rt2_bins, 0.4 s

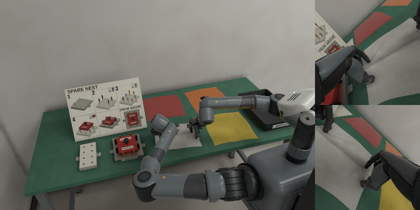R 586 97 837, 0 -1 -100, 99 -11 0, 25, tips 17 17 123, 26 73 125, 6 44 75, -13 40 67. L 628 293 837, 0 0 -100, -100 9 0, 27, tips 17 -17 123, 26 -77 125, 6 -44 75, -13 -40 67. Base. Camera -350 589 1778, 78 -24 -58, -33 -94 -6

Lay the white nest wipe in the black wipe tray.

0 128 128 128 128 128 128 213 128 131 128 128 123 128 128 128 128 128 128 128 128 128 128 128 128 128 205 128 126 128 128 132 127 128 128 128 128 128 128 128 128 128
